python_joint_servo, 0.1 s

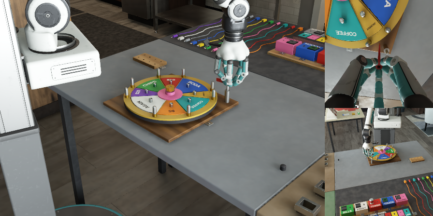R joints 13 41 99 -1 40 12, 601 -125 109, 0 -1 -100, 91 -42 1, 12, tips 0 -15 146, 15 -4 146, 8 11 146, -8 11 145, -13 -5 146. Torso joints 733. Base. Camera -118 -1170 725, 35 79 -50, 91 -42 -2
arm.servo_j([0.226, 0.708, 1.725, -0.009, 0.702, 0.211])
arm.gripper.move(0.012)
arm.move_thumb(0.000, -0.015, 0.146)
arm.move_index(0.015, -0.004, 0.146)
arm.move_middle(0.008, 0.011, 0.146)
arm.move_ring(-0.008, 0.011, 0.145)
arm.move_little(-0.013, -0.005, 0.146)
torso.move(0.733)
base.move(0.000, 0.000, 0.000)

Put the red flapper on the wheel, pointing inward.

arm.servo_j([0.189, 0.714, 1.713, 0.000, 0.715, -0.151])
arm.gripper.move(0.000)
arm.move_thumb(0.000, -0.005, 0.140)
arm.move_index(0.001, -0.002, 0.138)
arm.move_middle(-0.001, -0.001, 0.138)
arm.move_ring(0.001, 0.000, 0.137)
arm.move_little(0.001, 0.000, 0.138)
